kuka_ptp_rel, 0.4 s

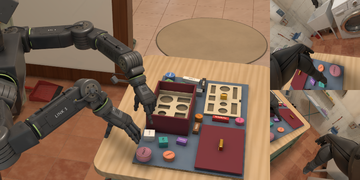R joints 149 85 -129 117 77 -79 46, 462 -402 293, 0 0 -100, 97 -25 0, 81, tips 13 -10 103, 18 89 104, 3 90 105, -11 90 102, -24 88 86. L joints 97 -6 -94 58 99 -52 0, 563 -192 211, 0 0 -100, -45 89 0, 60, tips 13 11 103, 13 -88 104, 5 -37 65, -9 -33 60, -19 -32 52. Torso joints 746. Base. Camera 364 -1503 1180, 11 83 -54, 99 -14 -2

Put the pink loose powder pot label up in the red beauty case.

L: PTP_REL {A1 0.02, A2 0.03, A3 -2.39, A4 3.39, A5 -6.11, A6 1.92, A7 4.24}
L: GRIP(49.6)
L: SET_thumb({thumb_x 0.1, thumb_y -5.9, thumb_z 1.3})
L: SET_index({index_x 0.1, index_y 8.2, index_z 1.7})
L: SET_middle({middle_x 0.3, middle_y -0.7, middle_z -1.1})
L: SET_ring({ring_x 1.0, ring_y -1.0, ring_z -3.7})
